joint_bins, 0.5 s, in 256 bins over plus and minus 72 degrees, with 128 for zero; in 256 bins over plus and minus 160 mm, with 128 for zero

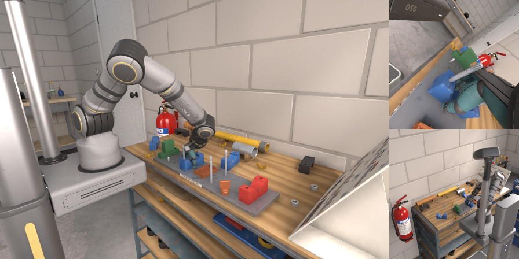R joints 84 46 50 116 3 49 -124, 360 -117 41, 9 3 -100, 14 99 5, 31, tips 13 16 105, 19 58 105, 4 61 106. Torso joints 575. Base. Camera -130 -712 411, 63 72 -28, 75 -66 -4

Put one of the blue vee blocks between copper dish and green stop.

128 128 128 128 128 128 128 133 127 104 133 129 145 131 128 141 129 128 128 128 128
